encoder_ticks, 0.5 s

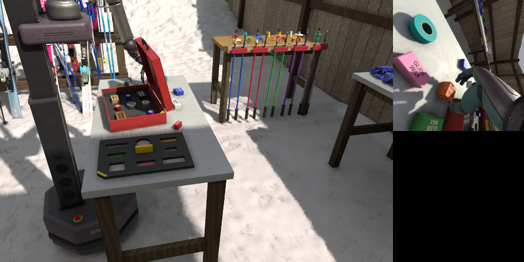R joints -51 86 -9 82 121 -43 -65, 440 173 837, -18 -47 -86, 93 -36 0, 54, tips 15 12 125, 24 81 125, 6 81 125, -10 40 66, -21 39 59. Torso joints 924. Base. Camera 83 -1382 1471, 34 78 -52, 92 -38 3
1466,3028,1950,2977,3424,1557,1310,54,15,12,125,24,81,125,6,81,125,-10,40,66,-21,39,59,924,0,0,2048

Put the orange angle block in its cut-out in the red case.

1457,3058,1944,2962,3405,1573,1324,53,15,12,125,24,81,125,6,82,125,-10,40,66,-21,39,59,924,0,0,2048
